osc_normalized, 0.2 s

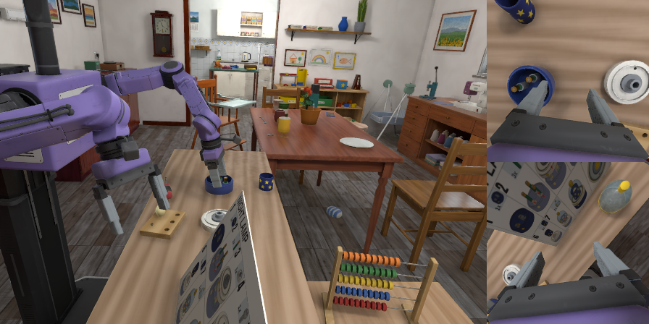R 446 -413 1002, 31 -15 -94, -63 -77 -9, 94. L 560 60 870, 22 5 -97, -13 -99 -8, 76. Base. Camera 643 -925 1328, 0 93 -37, 100 2 5

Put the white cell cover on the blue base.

[0.000, 0.000, 0.000, 0.000, 0.000, 0.000, -1.00, 0.010, -0.176, -0.008, 0.003, 0.041, -0.216, -0.62, 0.000, 0.000, 0.000]
